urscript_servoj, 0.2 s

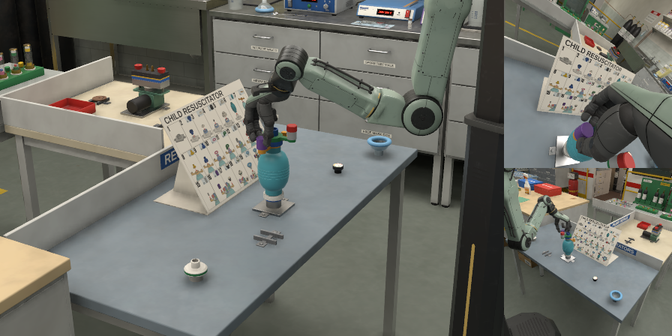R joints -42 2 116 -30 -95 48, 475 238 234, 0 0 -100, 97 -24 0, 32, tips 19 31 148, 31 81 150, 9 82 150, -14 50 72. Torso joints 771. Base. Camera -982 1617 994, 68 -62 -39, -68 -73 -2
servoj([-0.7415, 0.0265, 2.0274, -0.5254, -1.6508, 0.8311])
rq_move(185)
set_thumb([0.019, 0.031, 0.148])
set_index([0.031, 0.081, 0.150])
set_middle([0.009, 0.082, 0.150])
set_ring([-0.014, 0.050, 0.072])
set_torso([0.771])
set_base([0.000, 0.000, 0.0000])

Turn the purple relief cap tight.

servoj([-0.6560, -0.0318, 2.0947, -0.3424, -1.5060, 0.5183])
rq_move(184)
set_index([0.031, 0.082, 0.150])
set_middle([0.009, 0.083, 0.150])
set_ring([-0.014, 0.049, 0.078])
set_base([0.000, 0.000, -0.0002])
